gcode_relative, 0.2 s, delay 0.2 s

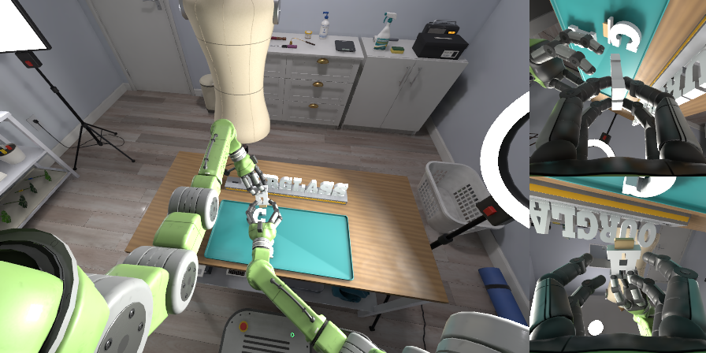R 505 69 132, 98 9 -15, -12 98 -17, 70, tips 19 -42 147, 18 43 147, -18 27 145, -18 -27 145. L 563 91 160, -30 -53 -80, 92 7 -39, 9, tips 18 11 146, 18 -14 146, -18 -14 146, -18 11 146. Base. Camera 108 11 838, 60 8 -79, 14 -99 0

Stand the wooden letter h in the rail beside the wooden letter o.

T1 G91 G1 X-13.9 Y-17.6 Z5.4 A-0.3 B8.2 C-0.5 S64.2
T1 M100 (index) 0.0 -1.5 -0.1
T2 G91 G1 X22.1 Y43.8 Z-3.5 A2.8 B-6.7 C-1.7 S0.0
T2 M100 (ring) 0.0 0.2 1.1
